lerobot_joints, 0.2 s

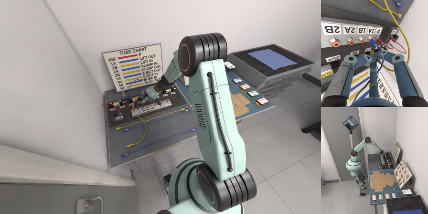R joints 4 40 100 66 50 -132, 552 133 118, 17 69 -71, 17 68 71, 0, tips 0 -4 139, 10 2 143, -10 2 143. Torso joints 315. Base. Head -20 53. Camera 39 185 709, 56 -21 -80, -34 -94 0
{"j1.pos": 4.3, "j2.pos": 39.5, "j3.pos": 100.4, "j4.pos": 66.3, "j5.pos": 50.0, "j6.pos": -131.7, "grip.pos": 0, "thumb_x.pos": 0.0, "thumb_y.pos": -3.6, "thumb_z.pos": 139.3, "index_x.pos": 9.8, "index_y.pos": 2.2, "index_z.pos": 143.1, "middle_x.pos": -10.3, "middle_y.pos": 2.0, "middle_z.pos": 142.9, "t1.pos": 315.0, "forward.pos": 0.0, "left.pos": 0.0, "turn_left.pos": 0.0, "pan.pos": -20.1, "tilt.pos": 53.1}

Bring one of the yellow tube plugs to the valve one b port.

{"j1.pos": 4.2, "j2.pos": 41.2, "j3.pos": 100.5, "j4.pos": 68.7, "j5.pos": 49.2, "j6.pos": -134.4, "grip.pos": 19, "thumb_x.pos": 0.0, "thumb_y.pos": 12.9, "thumb_z.pos": 126.9, "index_x.pos": -22.2, "index_y.pos": -12.7, "index_z.pos": 114.6, "middle_x.pos": 22.2, "middle_y.pos": -12.4, "middle_z.pos": 114.1, "t1.pos": 315.1, "forward.pos": 0.0, "left.pos": 0.0, "turn_left.pos": 0.0, "pan.pos": -20.0, "tilt.pos": 53.1}
